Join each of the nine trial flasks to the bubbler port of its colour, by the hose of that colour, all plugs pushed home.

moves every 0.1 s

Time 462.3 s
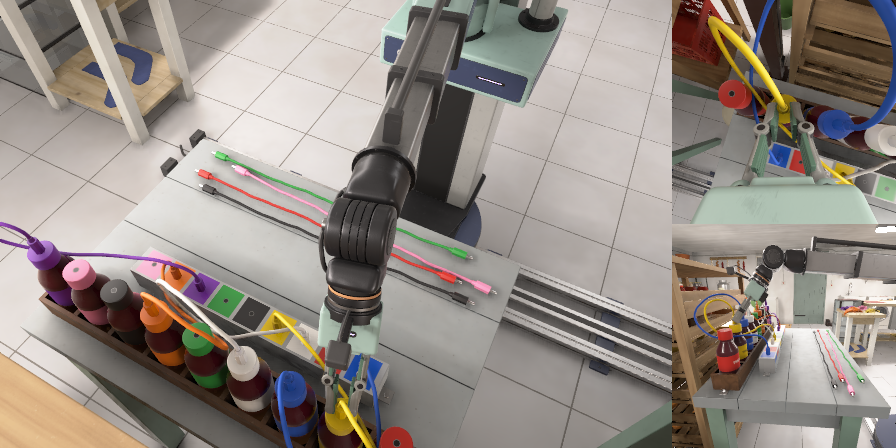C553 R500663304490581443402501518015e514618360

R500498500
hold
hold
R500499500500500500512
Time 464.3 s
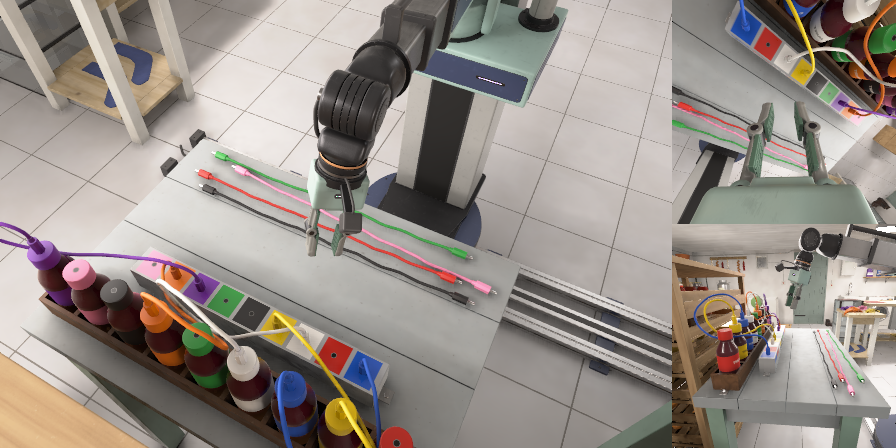C553 R493655362481596482404478482027e514605395

R452521573530482514500
R447524568529481514500
R444526566529482514500
R443527564530481514500
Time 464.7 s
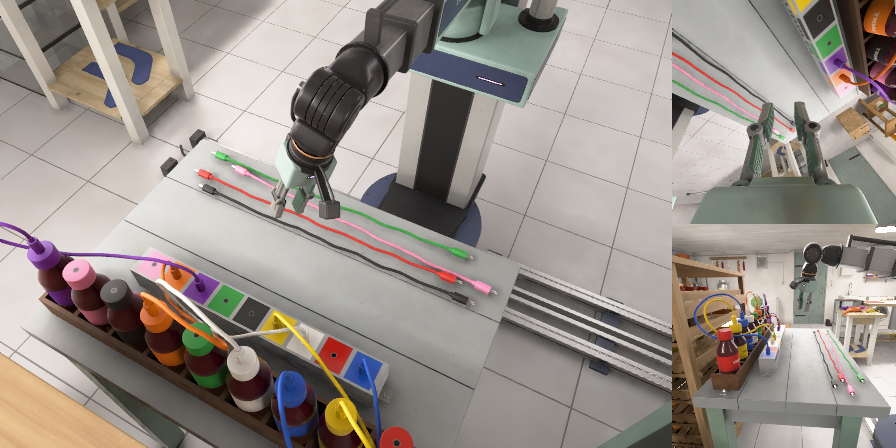C553 R477662386467594507415474455027e507612403

R442527563530482514500
R442528563530481514500
R442527563529481514500
R442527563529481514500
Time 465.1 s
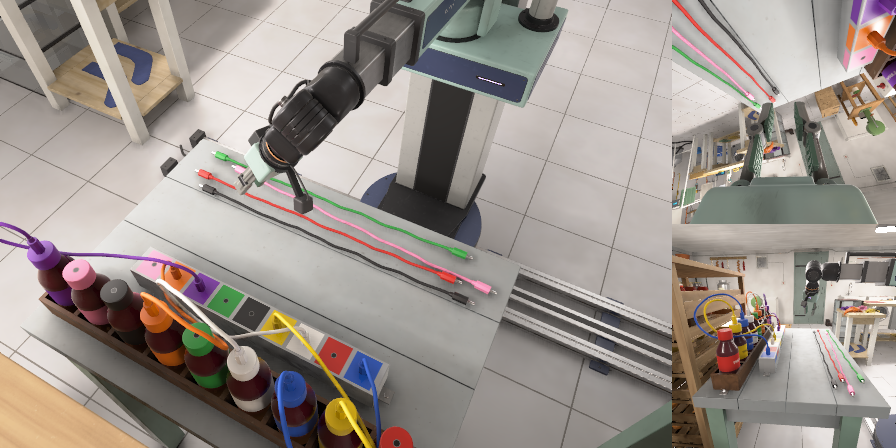C553 R458671407450582528430481431027e500625412

R442527562528482514500
R443528561525484512500
R444530560521487510500
R453536550515490508500
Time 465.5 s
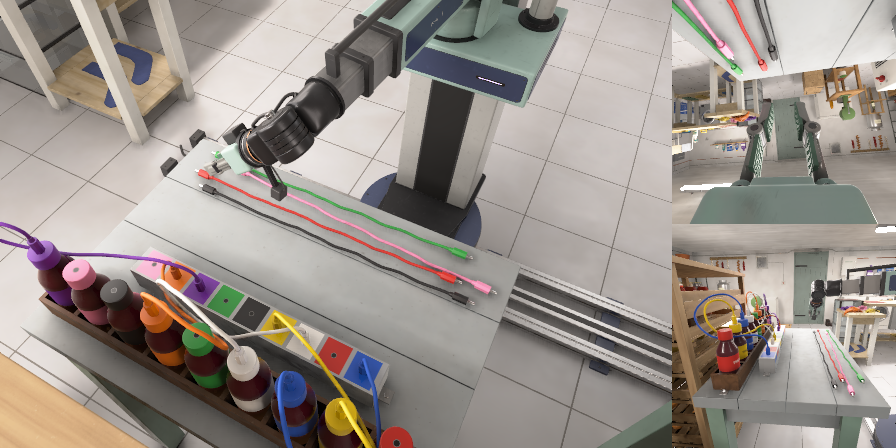C553 R440680427434564538446495416027e493641424

R469546533510493505500
R484549516506496503500
R494544506
R498531501501499501500
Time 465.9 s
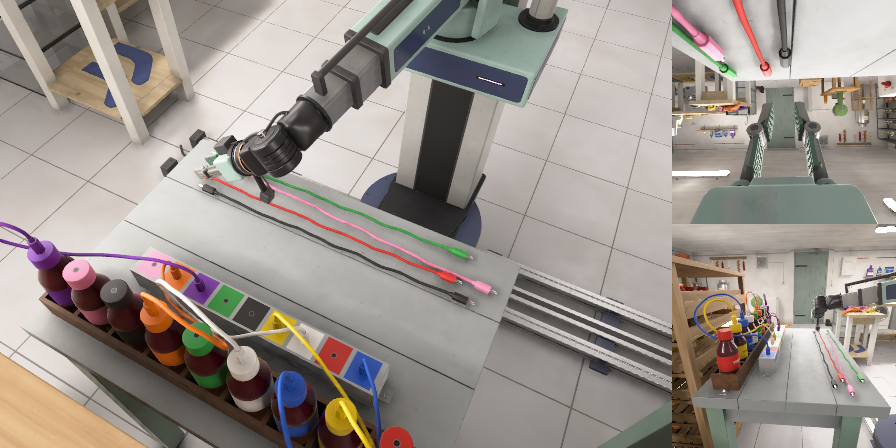C553 R432694436429557540451501413027e489656431

hold
hold
R500502500
hold
hold
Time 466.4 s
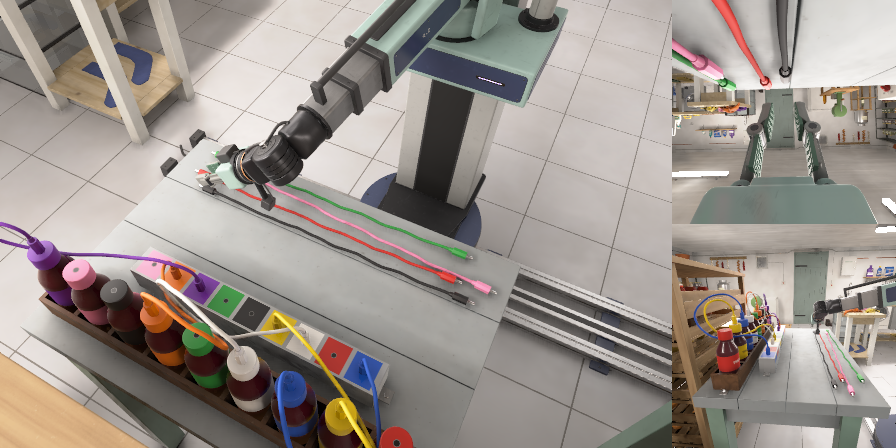C553 R432699436428557540452501412027e489660431

R499505499
R498510498
R498515498
R498516498
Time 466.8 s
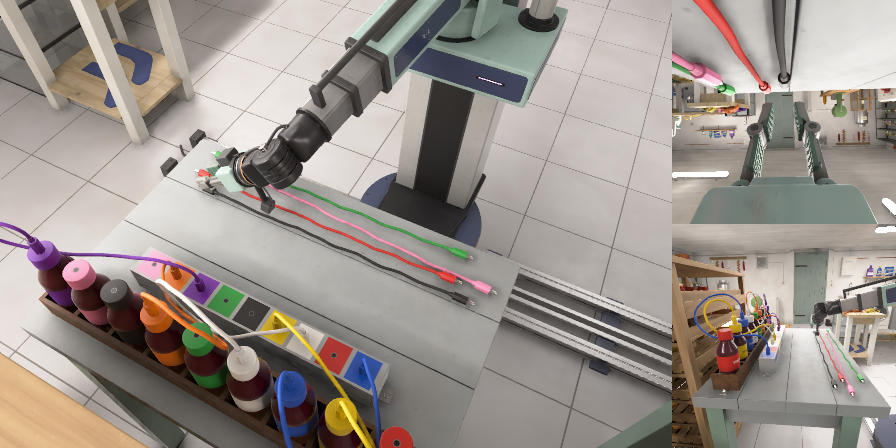C553 R431701435428557540452501412027e488662430

R499517498499499500500
R499517499
R500517499
R500515500
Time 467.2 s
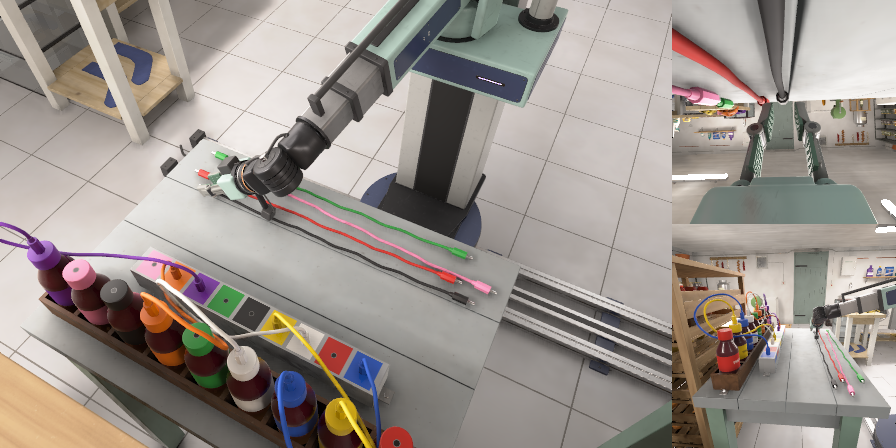C553 R431707435428557539453500412027e488666430

R500511500
hold
hold
R500500500500500499473
